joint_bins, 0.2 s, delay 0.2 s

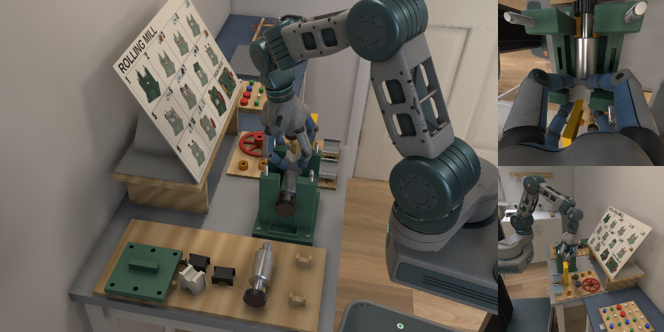R joints -68 89 24 103 15 63 0, 418 -14 120, -22 -4 -97, 81 -56 -16, 41, tips 0 -30 157, 30 0 157, 0 30 157, -31 0 157. Torso joints 591. Base. Camera 156 875 849, 30 -71 -63, -92 -39 0

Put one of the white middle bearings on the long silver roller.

128 128 128 128 128 128 128 42 128 128 128 128 128 128 128 128 128 128 128 128 128 128 128 128
